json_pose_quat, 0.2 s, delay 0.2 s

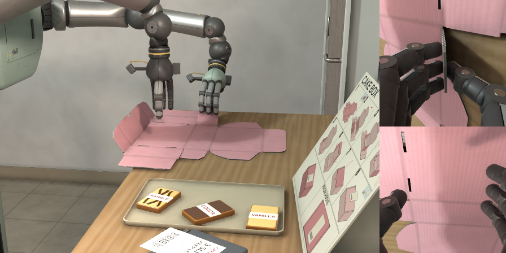R 565 -45 99, 1 -4 -100, -13 99 -4, 89, tips 0 -51 145, 23 54 147, 0 56 147, -23 53 147. L 677 149 43, -6 -70 -71, 7 71 -70, 0, tips 0 10 143, 23 -9 144, 0 -5 146, -23 -2 145. Base. Camera 915 -1470 508, -18 94 -30, 98 18 -2
{"right": {"position": [0.565, -0.045, 0.099], "rotation": [0.004, -0.066, 0.998, -0.021], "gripper": 0.089, "thumb": [0.000, -0.051, 0.145], "index": [0.023, 0.054, 0.147], "middle": [0.000, 0.056, 0.147], "ring": [-0.023, 0.053, 0.147]}, "left": {"position": [0.677, 0.149, 0.043], "rotation": [0.012, -0.044, -0.923, 0.381], "gripper": 0.000, "thumb": [0.000, 0.010, 0.143], "index": [0.023, -0.009, 0.144], "middle": [0.000, -0.005, 0.146], "ring": [-0.023, -0.002, 0.145]}, "base": [0.000, 0.000, 0.000]}

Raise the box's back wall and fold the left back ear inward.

{"right": {"position": [0.574, -0.044, 0.061], "rotation": [0.005, -0.011, 1.000, -0.021], "gripper": 0.105, "thumb": [0.000, -0.060, 0.145], "index": [0.023, 0.063, 0.147], "middle": [0.000, 0.065, 0.147], "ring": [-0.023, 0.062, 0.147]}, "left": {"position": [0.677, 0.149, 0.042], "rotation": [0.014, -0.043, -0.924, 0.380], "thumb": [0.000, -0.007, 0.134], "index": [0.023, -0.006, 0.143], "middle": [0.000, 0.011, 0.137], "ring": [-0.023, 0.012, 0.138]}}
